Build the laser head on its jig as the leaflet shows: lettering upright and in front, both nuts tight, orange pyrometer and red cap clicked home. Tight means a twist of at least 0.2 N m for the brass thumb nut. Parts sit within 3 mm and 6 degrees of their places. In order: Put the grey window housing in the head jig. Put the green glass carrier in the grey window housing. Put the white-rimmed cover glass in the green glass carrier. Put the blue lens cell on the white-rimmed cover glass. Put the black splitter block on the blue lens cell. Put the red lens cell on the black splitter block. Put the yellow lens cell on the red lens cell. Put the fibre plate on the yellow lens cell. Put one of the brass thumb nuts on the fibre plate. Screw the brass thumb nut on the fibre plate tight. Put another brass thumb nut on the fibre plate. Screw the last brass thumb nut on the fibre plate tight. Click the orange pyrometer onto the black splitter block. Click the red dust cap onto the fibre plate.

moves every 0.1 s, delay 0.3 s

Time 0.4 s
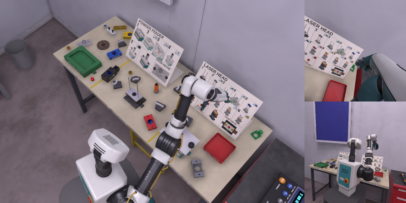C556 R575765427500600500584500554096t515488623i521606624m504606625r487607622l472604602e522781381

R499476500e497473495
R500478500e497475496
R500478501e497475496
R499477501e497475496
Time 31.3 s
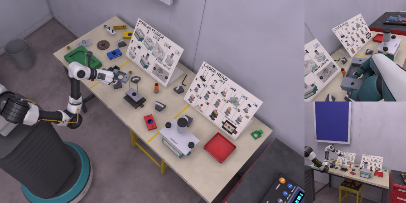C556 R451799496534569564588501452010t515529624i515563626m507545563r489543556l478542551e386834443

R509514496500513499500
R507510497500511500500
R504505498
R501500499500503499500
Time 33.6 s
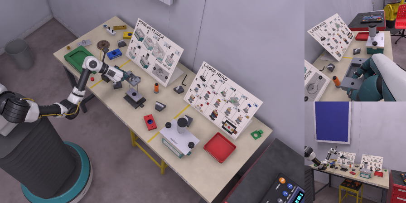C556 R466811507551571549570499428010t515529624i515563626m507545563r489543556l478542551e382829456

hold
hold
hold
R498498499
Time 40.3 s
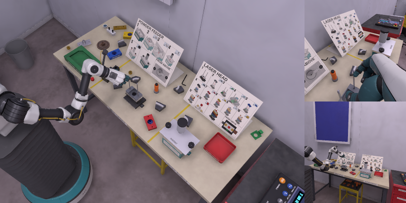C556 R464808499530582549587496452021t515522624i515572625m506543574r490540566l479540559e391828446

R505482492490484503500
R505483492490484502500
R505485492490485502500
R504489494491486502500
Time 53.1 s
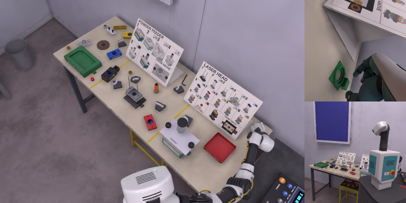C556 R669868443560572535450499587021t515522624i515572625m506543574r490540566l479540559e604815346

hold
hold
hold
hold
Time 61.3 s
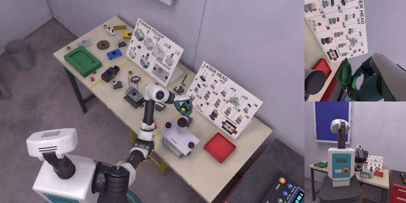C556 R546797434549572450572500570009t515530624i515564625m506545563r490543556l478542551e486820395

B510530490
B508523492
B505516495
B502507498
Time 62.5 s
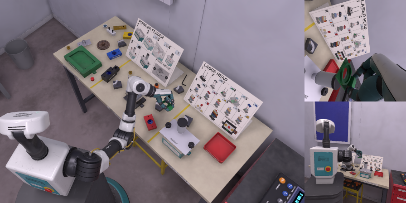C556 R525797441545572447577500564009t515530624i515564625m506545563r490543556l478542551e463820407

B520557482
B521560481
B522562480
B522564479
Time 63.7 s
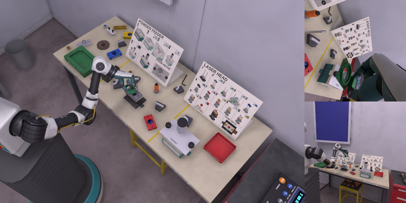C556 R474797467535572440586500551009t515530624i515564625m506545563r490543556l478542551e408820443

B512536488
B510528491
B507520494
B504512496
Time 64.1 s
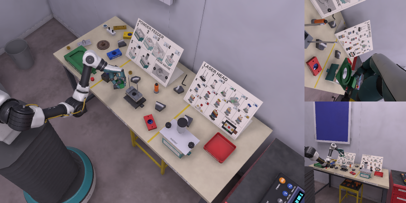C556 R458797477532572438589500546009t515530624i515564625m506545563r490543556l478542551e391820457

hold
hold
hold
hold
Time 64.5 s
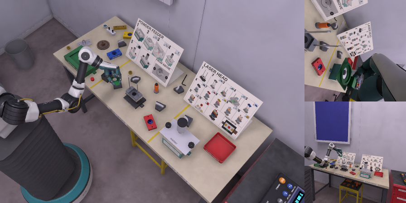C556 R454797480531572438590500544009t515530624i515564625m506545563r490543556l478542551e387820460

hold
hold
hold
hold
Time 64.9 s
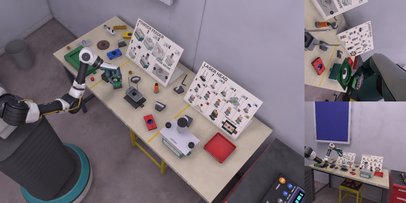C556 R454797479531572438590500544009t515530624i515564625m506545563r490543556l478542551e387820461

R498501500
R495513505500502500500
R491527510500504500500
R487540515500505500500
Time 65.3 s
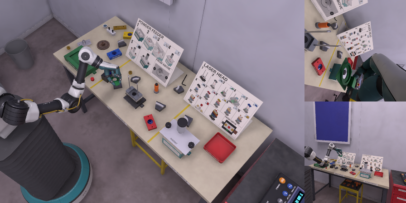C556 R454797480531572438590500544009t515530624i515564625m506545563r490543556l478542551e386820461

R485547517500506500500
R485550518500507500500
R485551517500507500500
R486550518500506500500
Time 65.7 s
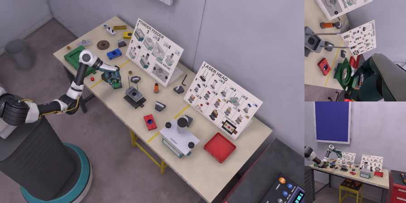C556 R451810484527572436592500539009t515530624i515564625m506545563r490543556l478542551e378826460

R485551518500506500500
R485550518501507500500
R486550517501507500500
R487546516501506500500
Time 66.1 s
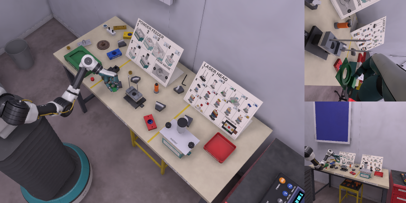C556 R445831492521572434595500531009t515530624i515564625m506545563r490543556l478542551e370830460

R488541515500505500500
R489535513500505500500
R491528510501504500500
R494516506501502500500
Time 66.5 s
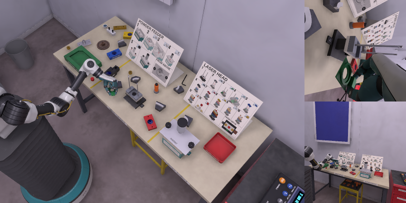C556 R440851498515572432598500522009t515530624i515564625m506545563r490543556l478542551e365830462

hold
hold
hold
hold
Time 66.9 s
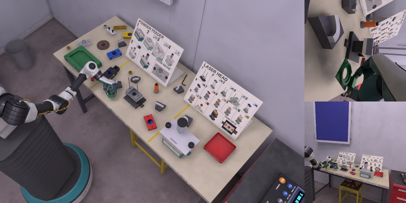C556 R437861502512572431599500517009t515530624i515564625m506545563r490543556l478542551e365829463

R499507498502500499500
R499516497504500499500
R499520497t501513496i503485495
R499516499502500499500
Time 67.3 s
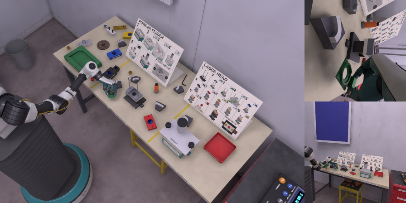C556 R437862502512573432599500517009t515530624i515564625m506545563r490543556l478542551e364830463

R499512500
R499509499501500500500
R499504499
hold
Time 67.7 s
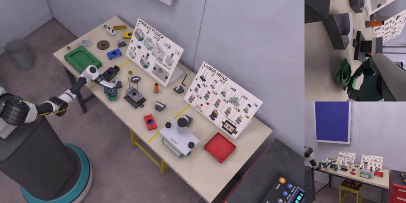C556 R437869502513575435599498517009t515530624i516564625m506545563r490543556l478542551e364831461

hold
Rt501507498i501493498
Rt500499500i500499500
Rt500498500i500502500
Rt500496500i500504500
Rt500494500i500507500m500499503r500499502l500499502
Rt501493500i500508500m500500506r500497503l500498504
Rt501493500i499509500m500498507r500499505l500499503
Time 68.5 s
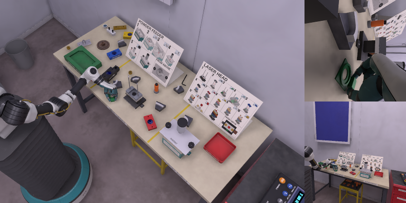C556 R437871502512575435599498517012t515528624i516565625m506545563r490543556l478542551e364831461

R499499500t501495500i499507500m500500506r500499503l501499505
Rt501496501m500500505r500501505
Rt501502500i500499500m500501504r500499506l501499504
R499493498t502509499i501492499m500500501r500499503l500500501
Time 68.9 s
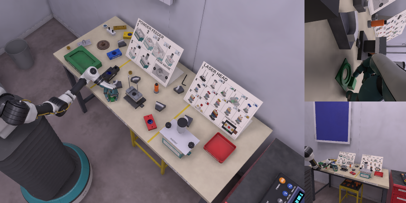C556 R437872501512575435599499517022t514521624i515574625m506543569r490541560l478540555e364831461

R499483496t502515498i501486498m500500497r500500498l500500498
R500475494503500500500t501515497i501485497r500500497l501500497
R500473492509500501500t499494501i499503501m500500502r500500502l500500502
R500479490513500502500t499489502r500499503l500500502
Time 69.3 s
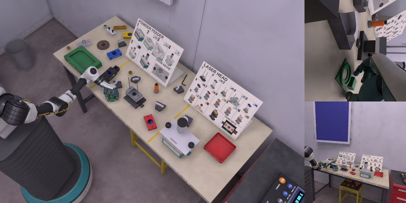C556 R437870501512575435599499517018t515525623i516571624m506544573r490540565l479539558e364832461

R501488490516500503500m500500503r500500502l500500502
R501494491518500503500m500500501r500500501l500500501
R500497492519500503500
R500497492519500503500
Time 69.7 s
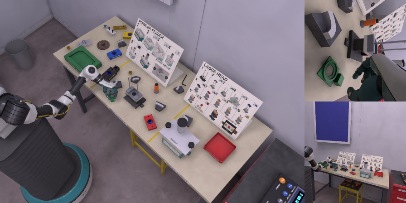C556 R437862498511583446599499517017t515524624i515570625m506543574r490540565l478539559e363836455

R500498492519500503500
R500498492518500503500
R500498491518500503500
R500498491519500503500
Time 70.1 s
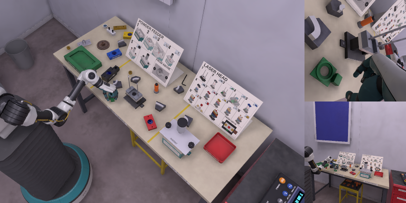C556 R438862496507594466599499517021t515521624i515572625m506543574r490540566l478539559e364840448

R500498491519500503500
R500499492519500503500
R501499492519500503500
R501499492519500504500
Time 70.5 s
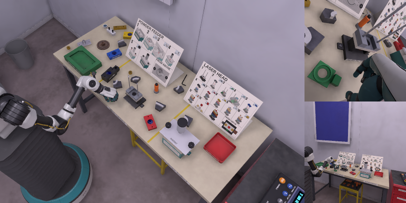C556 R438862494503600492599499517021t515521624i515572625m506543574r490540566l478539559e366844436

R500499491519500504500
R500500492519500503500
R500500492519500503500
R500500492519500503500
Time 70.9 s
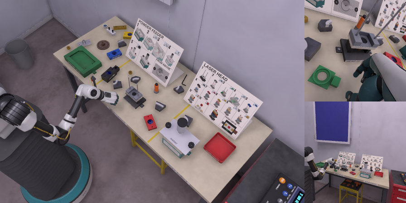C556 R439862492498598518599499517021t515521624i515572625m506543574r490540566l478539559e371846419

R500500492519500503500
R500501493518499503500
R500500494517499503500
R500500495514500503500
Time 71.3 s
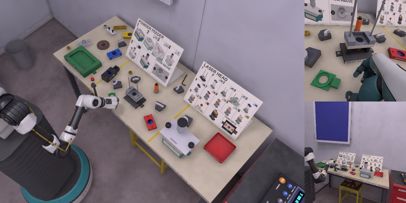C556 R439863489493590543599499516021t515521624i515572625m506543574r490540566l478539559e376843399

R499501495512500502500
R499500497509500501500
hold
hold
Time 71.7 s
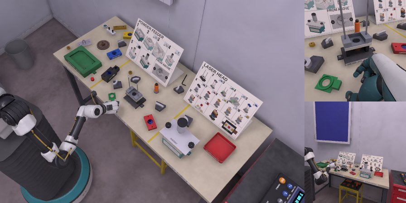C556 R439863487489576564599500517021t515521624i515572625m506543574r490540566l478539559e380835381

R500499501500500500500
hold
R499500503
R498504513500499500500
R497509525500498500500
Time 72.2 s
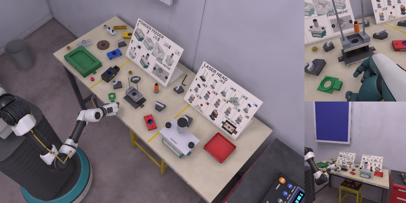C556 R439863487488572569599500517021t515521624i515572625m506543574r490540566l478539559e381834379

R496512531500498500500
R495514528499498500500
R496514520
R497512511
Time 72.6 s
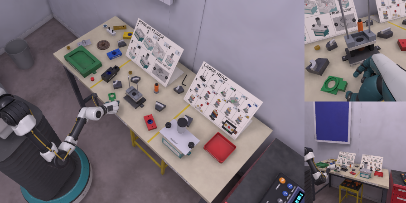C556 R438866494487571569598500519021t515521624i515572625m506543574r490540566l478539559e375841390

R499507505
hold
R499499500
hold
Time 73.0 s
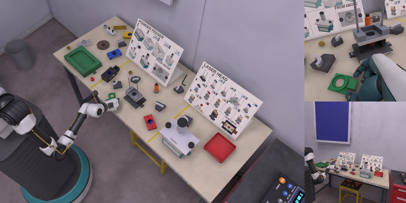C556 R437871500486572568598500520021t515521624i515572625m506543574r490540566l478539559e371844398

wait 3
R500500501
hold
Ri500501500
Rt499500500
hold
Rt498500500
Rt499505500i500496500
hold
hold
Rt499505500i500496500
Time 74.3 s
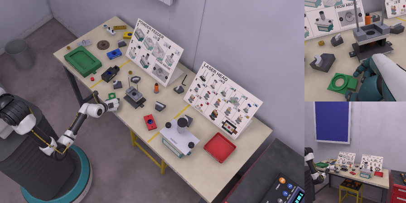C556 R437872500486572568598500520021t516521624i515572625m506543574r490540566l478539559e371844398

Rt499505500i500496500
hold
Rt499505500i500496500
Rt499505500i500496500
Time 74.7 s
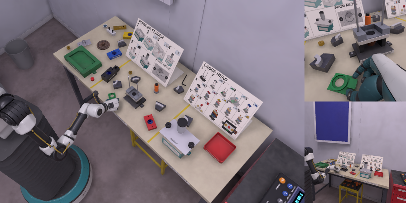C556 R437872500486572568598500520013t516527625i515567625m506543574r490540566l478539559e371844398

Rt499500499i500498500
Rt499506498i500495498
Rt500512496i502489496m500500497r500500497l501500497
Rt501517495i502485495
Rm500500497r500500497
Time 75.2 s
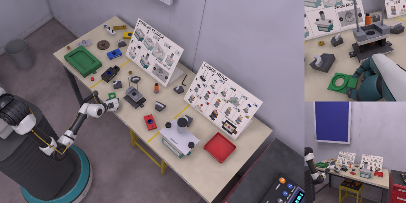C556 R437871500486572568598500520011t516529625i515565626m506543574r490540566l478539559e371844398

Rt500516495m500500497r500500497l501501498
Rt500514496i502488497m500500497r500500497l501501498
Rt500515495i502487496m500500497l500500498
Rm500500497r500500497l500500498
R499497501t499508498i500493498m500500497l500500498
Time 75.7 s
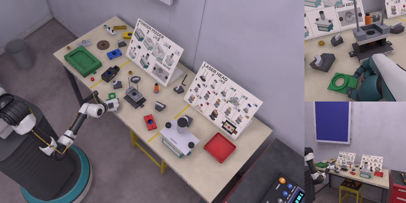C556 R437872500486572568598500520008t517530624i516564625m507544571r490540562l479539556e371844398

R499488500t499506499i500495499m500500497r500501497l500501498
R500476500500501500500
R502463498500505500500t501506499m500501498l500501499
R503454496500508500500r499502500
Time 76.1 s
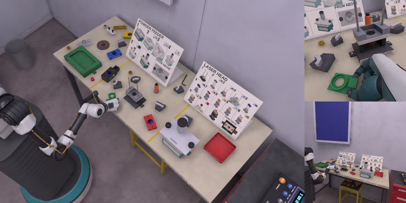C556 R437872500486572568598500520008t516530624i516564625m507544567r490540559l479540554e371844398

R504448494500511500500
R505446493500513500500t501508498i501492498r499502499
R506445492500514500500t501510497i502490497
R507447492500515500500t501511497i502489497m500500499l500501499
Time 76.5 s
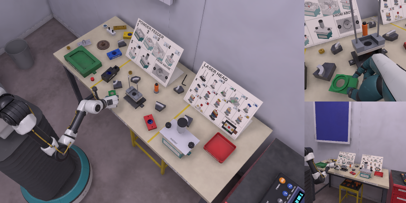C556 R439859499490572569599501514010t515530624i515565625m507544564r490541557l478541552e375843397

R507461491500517500500t501513496i502488496
R507477491500518500500t502514496i502486496r500500499
R508490491499518500500t502515496
R509496491499519499500
